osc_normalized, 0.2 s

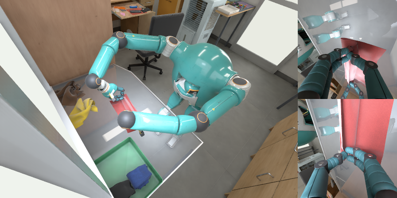R 489 -232 880, -57 12 -81, 80 -16 -58, 0, tips 0 -8 144, 12 3 146, -12 5 145. L 523 -30 881, -49 -16 -86, 86 -27 -44, 0, tips 0 7 146, 12 -5 147, -12 -3 146. Base. Camera 814 228 1574, -50 -38 -78, -71 69 12

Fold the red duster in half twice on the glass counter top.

[0.052, -0.007, -0.038, 0.002, 0.016, -0.001, 1.00, 0.000, 0.000, 0.000, 0.000, 0.000, 0.000, 0.000, 0.000, 0.000, 0.059, -0.018, -0.036, -0.009, 0.003, 0.015, 1.00, 0.000, 0.000, 0.000, 0.000, 0.000, 0.000, 0.000, 0.000, 0.000, 0.000, 0.000, 0.000]
